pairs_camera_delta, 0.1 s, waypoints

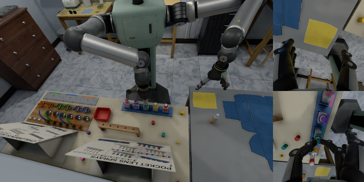R 54 60 807, 11 55 83, -11 -82 56, 6, tips 0 -13 143, 23 79 145, 0 11 146, -23 78 145. L 441 -27 796, 12 59 80, -99 11 7, 126, tips 0 76 145, 23 -74 147, 0 -74 147, -23 -74 147. Base. Camera 1557, -12 -60 -79

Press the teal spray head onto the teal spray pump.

R: position x=+0 y=-3 z=-3 grip=-6 thumb thumb_x=+0 thumb_y=+29 thumb_z=-18 index index_x=+0 index_y=+0 index_z=+0 middle middle_x=+0 middle_y=-43 middle_z=-32 ring ring_x=+0 ring_y=+0 ring_z=+0 | L: position x=+0 y=-1 z=+0 rotation rx=-0.3 ry=-0.1 rz=+0.1 | base forward=+1 left=+0 turn_left=+0.0
